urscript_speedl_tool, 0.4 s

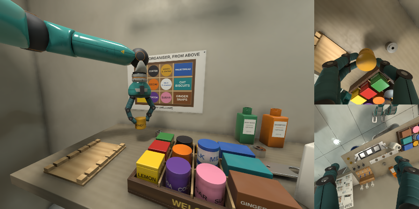R 470 -209 -7, 0 100 1, -76 0 65, 126, tips 0 -75 146, 12 74 147, -12 74 147. L -68 118 418, 0 100 0, 93 0 37, 37, tips 0 28 145, 12 -26 146, -12 -26 146. Base. Head 40 8. Camera 218, 0 14 99, 100 0 0

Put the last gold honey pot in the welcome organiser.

speedl(in_tool([0.000, 0.000, 0.000, 0.00, 0.00, 0.00]), a=5) # right
rq_move(0) # right
set_thumb([0.000, 0.000, 0.000]) # right
set_index([0.000, 0.000, 0.000]) # right
set_middle([0.000, 0.000, 0.000]) # right
speedl(in_tool([-0.227, 0.165, -0.042, 0.00, -0.01, 0.10]), a=5) # left
rq_move(211) # left
set_thumb([0.000, 0.000, 0.000]) # left
set_index([0.000, 0.000, 0.000]) # left
set_middle([0.000, 0.000, 0.000]) # left
set_base([0.000, 0.000, 0.000])
set_head([0.00, 0.00])
